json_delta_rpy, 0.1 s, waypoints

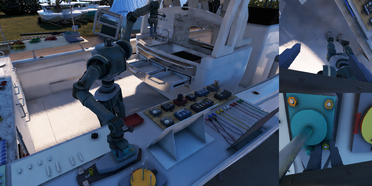R 374 -658 91, 0 0 -100, 93 -37 0, 18. L 312 276 536, 0 0 -100, 0 -100 0, 110. Base. Camera 689 -1257 865, -27 82 -51, 95 31 0

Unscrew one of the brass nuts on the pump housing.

{"right": {"position": {"x": -0.1, "y": -0.5, "z": -0.2}, "rotation": {"roll": 0.0, "pitch": 0.0, "yaw": 7.2}, "grip": 0.08}, "base": {"forward": -0.2, "left": -0.1, "turn_left": 0.0}}
